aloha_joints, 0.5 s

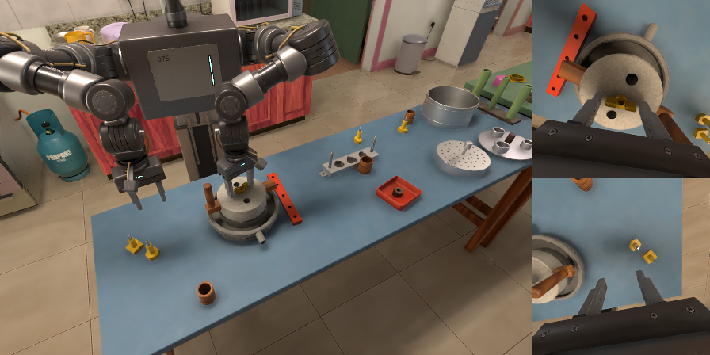R joints 116 20 -116 108 -66 18 -16, 503 -158 191, 0 0 -100, 20 -98 0, 53. L joints 108 11 -114 111 -65 10 34, 462 88 132, 0 0 -100, 44 -90 0, 65. Torso joints 763. Base. Camera 1101 12 762, -71 17 -68, 26 97 -2
[1.892, 0.193, -1.983, 1.930, -1.140, 0.181, 0.594, 0.59, 2.032, 0.355, -2.031, 1.879, -1.160, 0.323, -0.282, 0.48, 0.763, 0.000, 0.000, 0.000]

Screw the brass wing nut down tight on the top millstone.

[1.918, 0.230, -2.006, 1.928, -1.128, 0.202, 0.556, 0.59, 2.034, 0.355, -2.031, 1.881, -1.161, 0.323, -0.280, 0.48, 0.762, 0.000, 0.000, 0.000]
